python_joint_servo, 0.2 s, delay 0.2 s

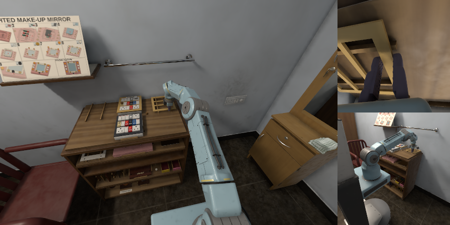R joints 7 67 26 44 -48 76 -99, 790 22 823, 14 0 -99, -99 0 -14, 18. Torso joints 439. Base. Head -11 40. Camera 24 169 1437, 76 -14 -64, -19 -98 0
arm.servo_j([0.117, 1.173, 0.454, 0.768, -0.841, 1.332, -1.731])
arm.gripper.move(0.018)
torso.move(0.439)
base.move(0.000, 0.000, 0.000)
head.move(-0.186, 0.694)

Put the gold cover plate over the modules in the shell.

arm.servo_j([0.117, 1.159, 0.454, 0.779, -0.839, 1.337, -1.730])
arm.gripper.move(0.009)
head.move(-0.189, 0.694)
